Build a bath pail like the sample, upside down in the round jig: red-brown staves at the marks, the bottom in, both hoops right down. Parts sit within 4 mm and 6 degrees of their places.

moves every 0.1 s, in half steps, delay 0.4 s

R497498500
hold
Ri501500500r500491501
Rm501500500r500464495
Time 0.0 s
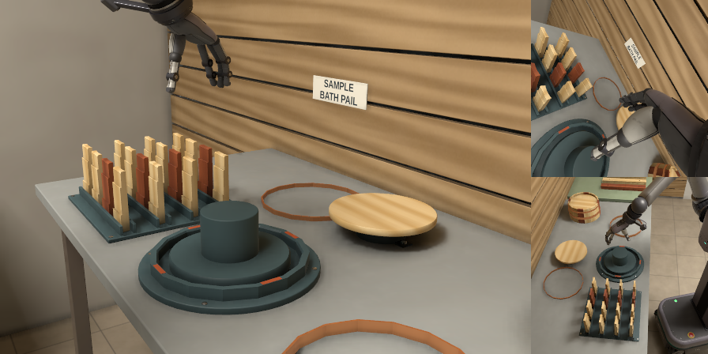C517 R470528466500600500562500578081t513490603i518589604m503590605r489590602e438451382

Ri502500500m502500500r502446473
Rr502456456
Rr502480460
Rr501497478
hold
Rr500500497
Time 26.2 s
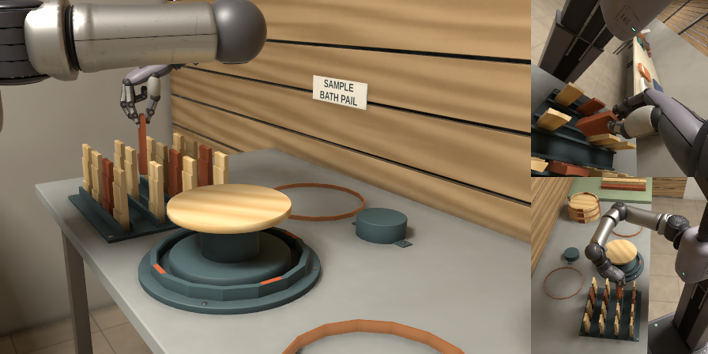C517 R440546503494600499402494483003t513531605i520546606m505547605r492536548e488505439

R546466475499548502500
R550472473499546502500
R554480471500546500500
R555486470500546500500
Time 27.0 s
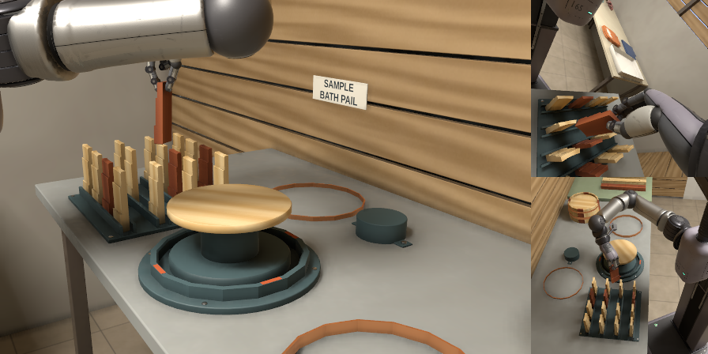C517 R455532496494600503408493540003t513531605i520546606m505547605r492536547e488503414

R555498470500546500500
R557498471500548500500
R557498471498548499500
R557500471498548499500
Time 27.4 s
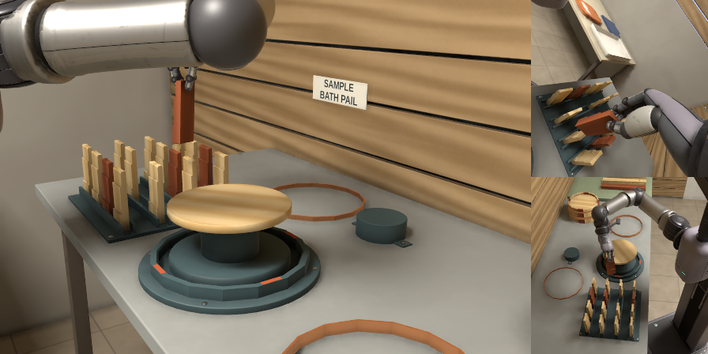C517 R465531490495600504424493564003t513531605i520546606m505547605r492536547e486506403

R555500470500546500500
R555500470501546498500
R557498471501546498500e477508458
R557498471500548500500e479504465
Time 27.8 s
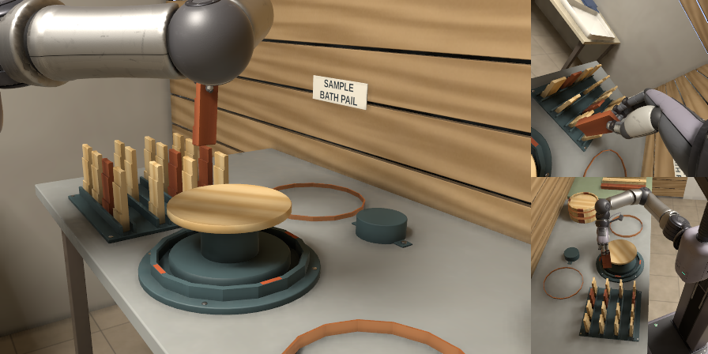C517 R475531485496600505445493583003t513531605i520546606m505547605r492536547e482509393

R557498471500548500500e478502467
R557500471498548499500
R557498471498546499500
R554500471500546500500
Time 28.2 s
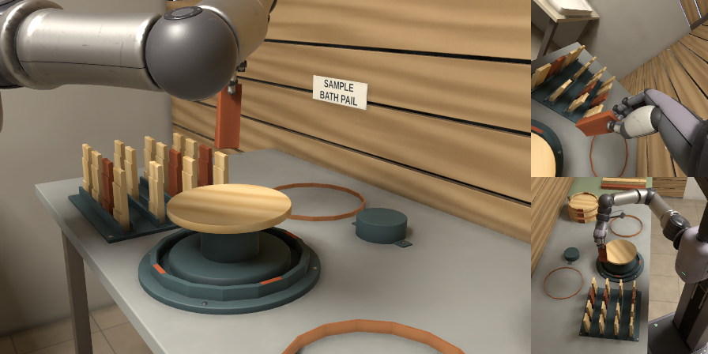C517 R486531480498600507471493595003t513531605i520546606m505547605r492536547e478511386

R554504471500548500500
R554508471501548498500
R552516470500548497500
R548524469498546499500
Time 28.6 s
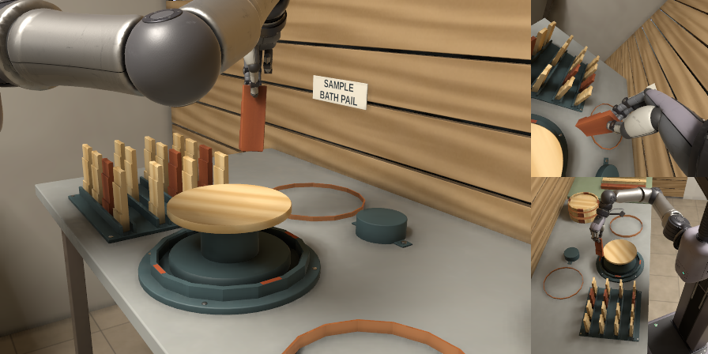C517 R496531474500600506500494600003t513531605i520546606m505547605r492536547e475511382

R541536471500546500500
R533544475500548500500
R522552479500548500500
R512556482500546500500t502513495m500496498
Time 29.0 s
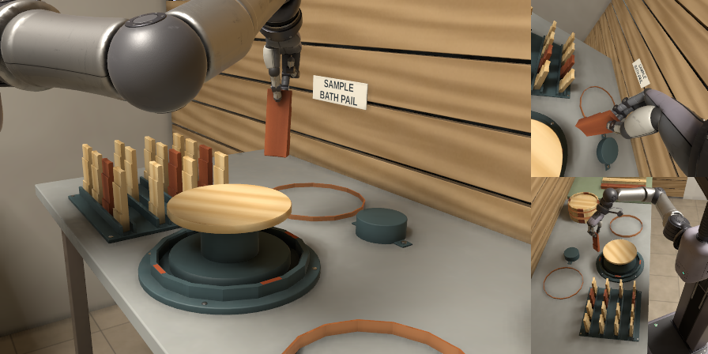C517 R506533469502600507528493596003t513531605i520546606m505547605r492536547e472512378

R504560485501546498500
R499562489500548500500
R493562492500548500500
R489562494500546500500
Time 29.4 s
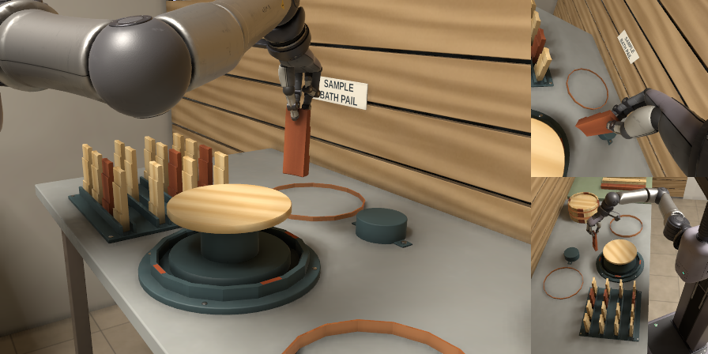C517 R512541464503600506555493584003t513531605i520546606m505547605r492536547e468512375

R488560496498534499500
R488554496500522500500
R491536498
hold
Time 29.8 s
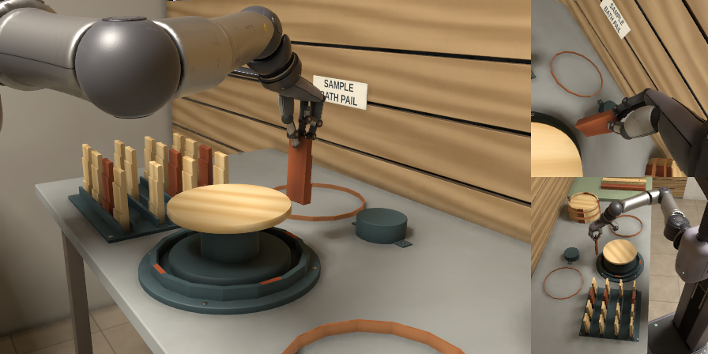C517 R512552462505600505576493565003t513531604i521546606m506548605r492536547e467512374

hold
hold
hold
hold
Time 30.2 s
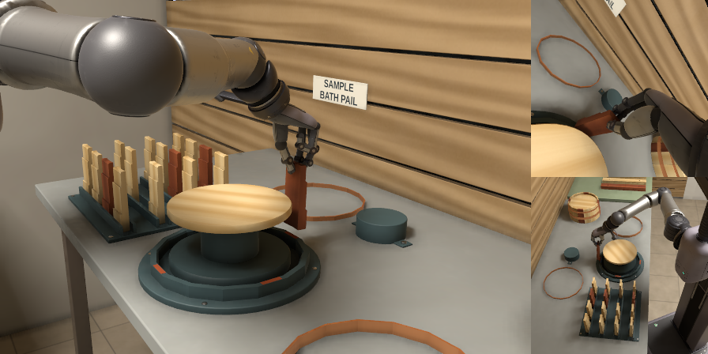C517 R510561461505600504584493554003t513531604i521546606m506548605r492536547e468512374

hold
R500498503
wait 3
R499500502
R499502502t503512496
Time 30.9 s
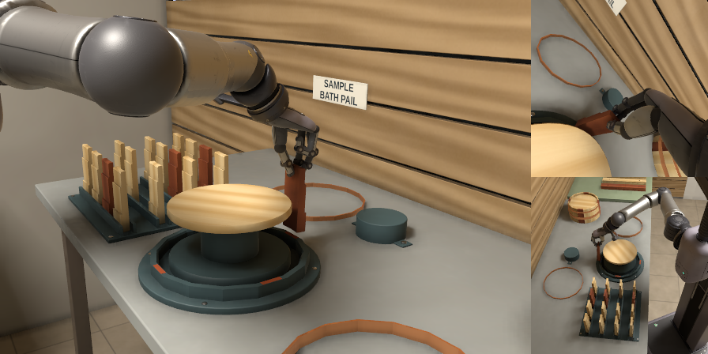C517 R510561461505600504584493554003t513531604i521546606m506548605r492536547e468512374

hold
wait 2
R493500502495504503500
R488500503489506507500
R481500498489504507500
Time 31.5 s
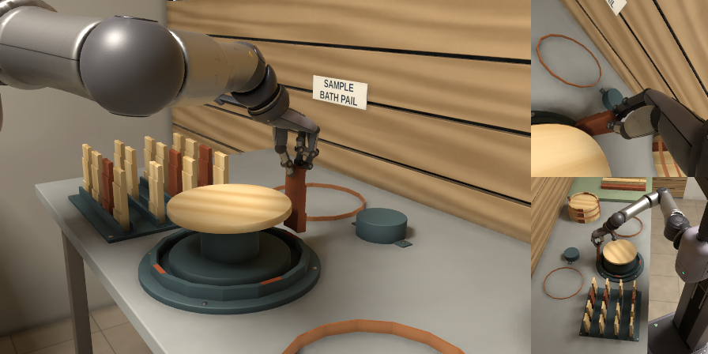C517 R510561461505600504584493554004t513531604i521546606m506548605r492536547e468512374

R478502492
R479502491
R485502493
R491502495
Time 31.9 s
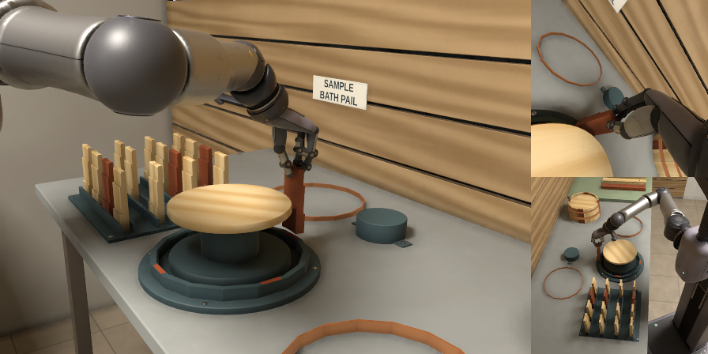C517 R509562461503600500585497553004t513531604i521547606m506547605r492536547e469512376

R496502499
hold
hold
hold
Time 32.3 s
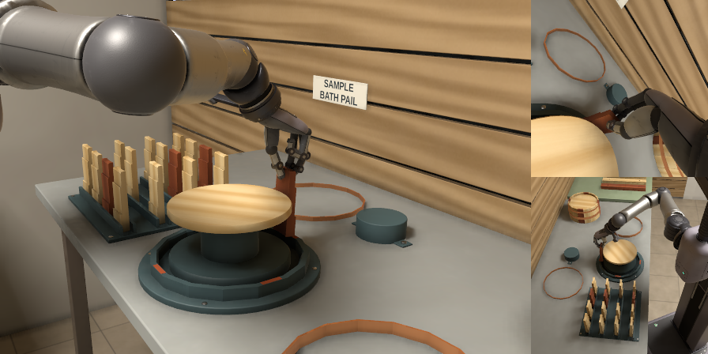C517 R506562460502600499585499552004t513531604i521547606m506547605r492536547e468512374

R499502502499500502500
R499508502
R499512502
R497514500
R496512499501500496500
